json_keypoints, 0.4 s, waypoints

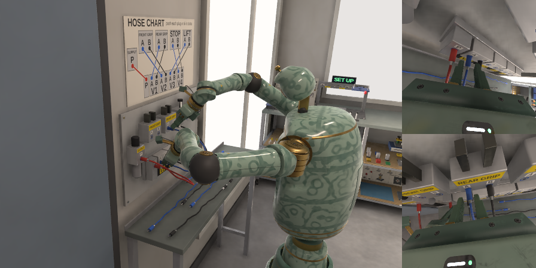R 589 91 356, 64 4 -77, 4 -100 -1, 24. L 590 170 225, 65 -39 -65, -1 -86 50, 24. Base. Camera -47 1267 773, 38 -87 -32, -91 -41 3
{"right": {"points": [512.5, 86.7, 447.8, 588.4, 113.0, 356.0, 590.3, 69.0, 355.6]}, "left": {"points": [511.6, 217.0, 303.5, 589.3, 151.2, 236.2, 589.8, 189.6, 213.9]}, "base": [0.0, 0.0, 0.000]}

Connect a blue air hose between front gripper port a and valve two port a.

{"right": {"points": [503.7, 72.4, 464.5, 580.0, 95.8, 372.3, 580.0, 51.8, 371.6]}, "left": {"points": [476.1, 285.0, 395.9, 556.1, 223.8, 327.1, 554.8, 262.6, 305.4]}, "base": [-0.2, 0.0, 0.000]}
